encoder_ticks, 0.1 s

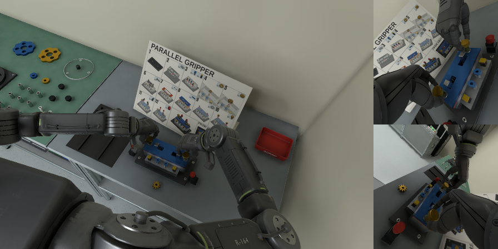R joints 27 48 -50 89 87 -57 -65, 444 -201 98, 0 1 -100, 13 99 1, 14, tips 12 21 104, 15 59 106, 6 36 56, -8 34 51, -18 33 46. L joints 40 16 -76 90 18 -61 45, 461 -59 100, -2 2 -100, -85 53 3, 14, tips 10 -22 104, 12 -60 105, 6 -37 57, -8 -33 51, -18 -33 46. Torso joints 935. Base. Camera 70 -265 876, 53 11 -84, 28 -96 6
2358,2595,1478,3063,3041,1402,1303,14,12,21,104,15,59,106,6,36,56,-8,34,51,-18,33,46,2501,2225,1178,3074,2251,1359,2556,14,10,-22,104,12,-60,105,6,-37,57,-8,-33,51,-18,-33,46,935,0,0,2048

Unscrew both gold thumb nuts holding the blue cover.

2202,2629,1562,3226,2670,1593,1908,17,12,19,104,16,60,106,6,36,56,-8,34,51,-18,33,46,2643,2256,1066,2989,2691,1552,2021,16,11,-19,105,12,-61,105,6,-37,58,-8,-33,51,-18,-33,46,934,0,0,2048
